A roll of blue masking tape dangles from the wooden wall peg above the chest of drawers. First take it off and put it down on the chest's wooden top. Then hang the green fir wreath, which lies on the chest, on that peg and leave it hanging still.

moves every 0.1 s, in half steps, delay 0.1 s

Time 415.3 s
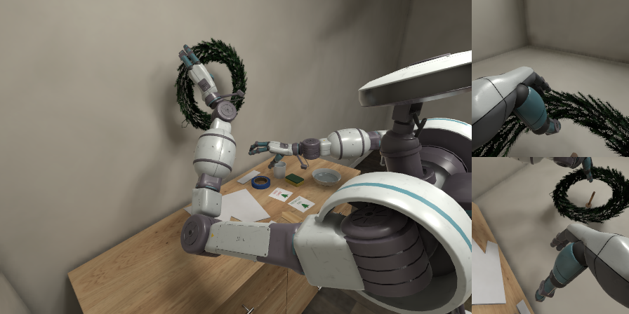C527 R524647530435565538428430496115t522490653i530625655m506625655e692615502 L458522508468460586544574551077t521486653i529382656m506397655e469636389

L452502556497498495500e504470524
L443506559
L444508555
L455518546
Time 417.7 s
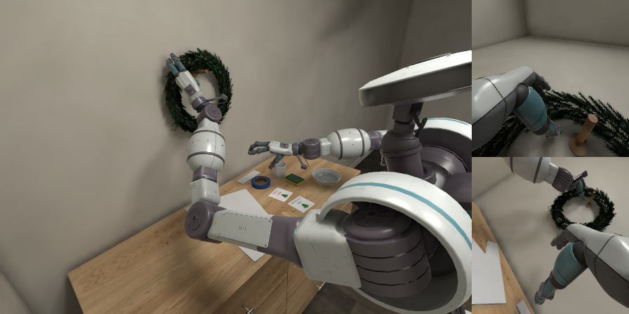C527 R524647530435565538428430496119t522487652i530629654m506630655e692615502 L440530526466463586545574550101t521500653i530374654m506384655e471630396

Lm500491500
Li500499500
hold
R498500499
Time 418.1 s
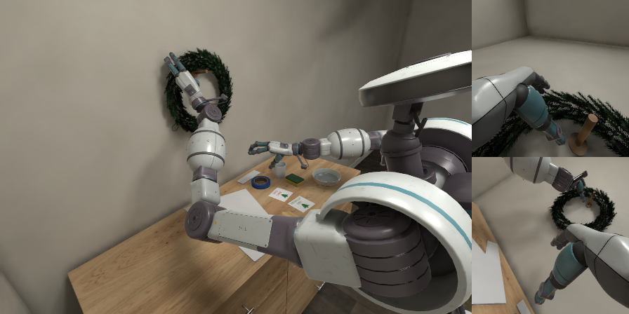C527 R524647530435565538428430496119t522487652i530629654m506630655e692615502 L440530526466463586545574550118t522510653i530370654m506374655e471630396

R491502494499500498500 L505500495e495500495
R483508487495502495500 L512500487e494506490
R469512475492506492500 L521500477e497516487
R456518463489508487500 L530500467e499524481
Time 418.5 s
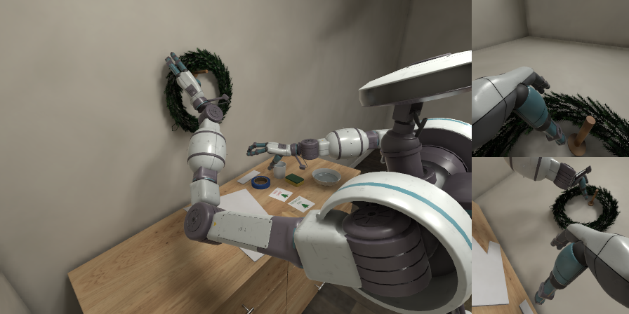C527 R522648528437568537426432499119t522487652i530629654m506630655e690614503 L442530524466463586545574550118t522510653i530370654m506374655e471630395

R443526452486508482500 L535502455e497528474
R435530448483510479500e413490539 L538502444e492532467
R430532444483510477500e401496538 L535506433e490536460
R428530444483510477500e394504532 L531506423e488536451
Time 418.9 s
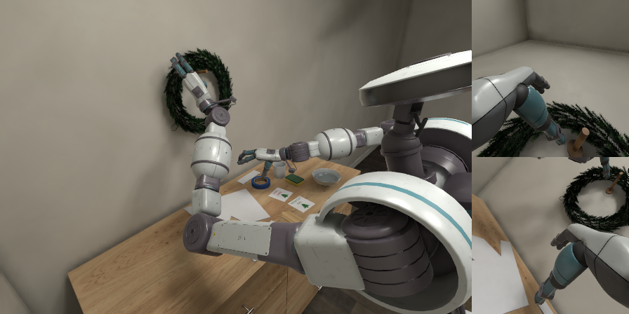C527 R510655518449580533418443511119t522486652i530629654m506630655e675612510 L450531514466463586545574549118t522510653i530370654m506373655e470637390

R429528442481510476500e389506526 L527506414e484536442
R428528444481510476500e385502521 L520508408e482534435
R426526445483506477500e382498516 L507512405500498500500e481532431
R424520444481504476500e381494512 L492514405502494501500i500501500e480528426
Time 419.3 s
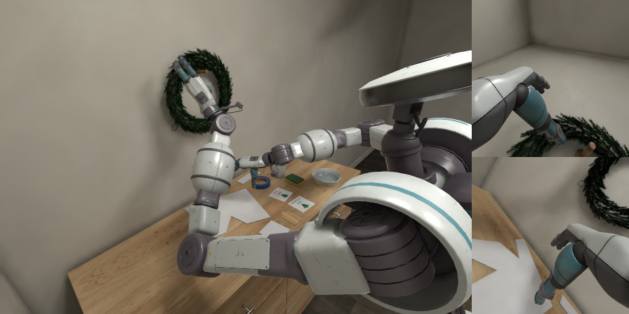C527 R493663503468592523410463524119t522486652i530629654m506630655e645613517 L456532492465464586545574550118t522510653i530370654m506373655e466646374

R423518446481502476500e379490505 L477520407502492501500i500502501
R421518448482502474500e378488499 L467520408500490500500i500502501
R423518448482500474500e380488493 L461520407500488500500i500502501
R427520449481500476500e388492487 L457522406502488501500
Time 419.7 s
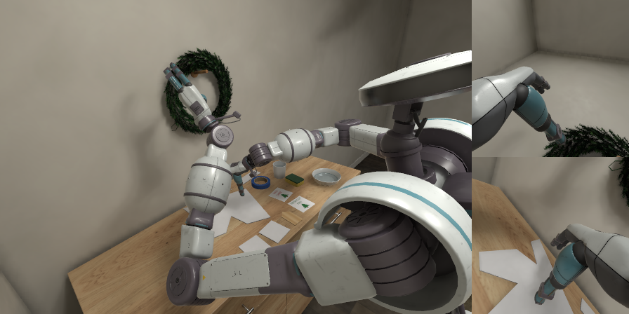C527 R479667493485598512406482529119t522486652i530629654m506630655e625611517 L451536474460464584542574552117t522510653i530372654m506373655e463650360

R437526456484500481500e405500483 L456522408502488501500
R449532466489500487500e427506480 L458518410500488500500
R468544479492500490500e453516483 L463520420500488500500
R482550489495500495500e473522486 L471516430500490500500
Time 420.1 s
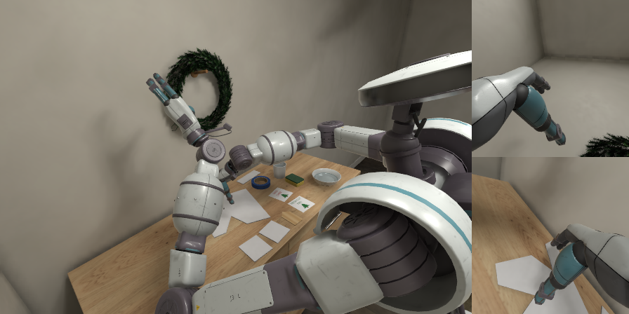C527 R467673483499600501405498530119t522487652i530629654m506630655e604611514 L441541454453463580537574556116t522510653i530374655m506373655e460654341

R495552497e490526491 L478514451500492500500
R499544502e500524494 L485506469
R502534501e501518496 L493504488
R500522500 L497500497500498500500
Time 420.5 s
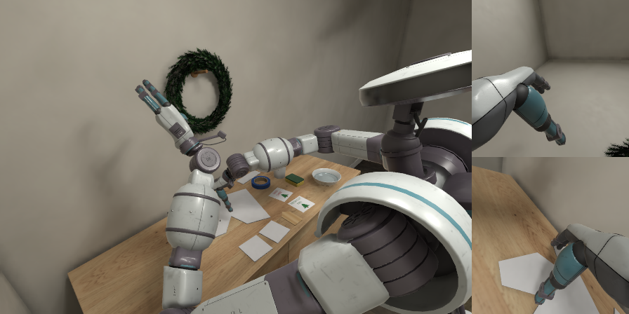C527 R465684482500600500405500530119t522487652i530629654m506630655e600616511 L436543444449463578535574558116t522510653i530374655m506373655e460654329

R500510500 L500500500
R500504500
hold
hold
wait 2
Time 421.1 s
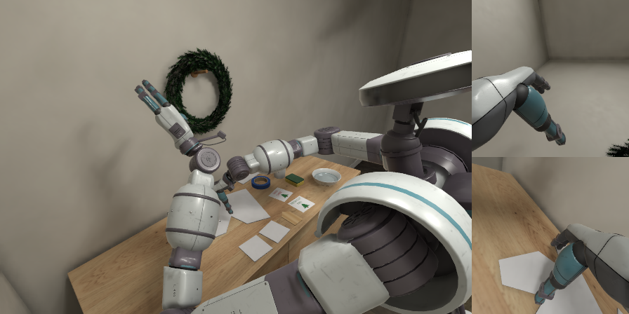C527 R465686482500600500405500530119t522487652i530629654m506630655e600617511 L436543444449463577534574558116t522510653i530374655m506373655e460655328

L499502502
hold
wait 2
R502508501500502500500
R505518503500504500500
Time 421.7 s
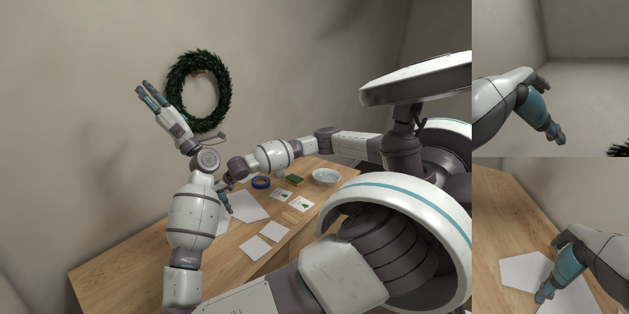C527 R465686482500600500405500530119t522487652i530629654m506630655e600617511 L436544444449463577534574558116t522510653i530374655m506373655e460655329

R508530508500504500500
R510536511500506500500
R508536508500506500500
R507530506500504500500
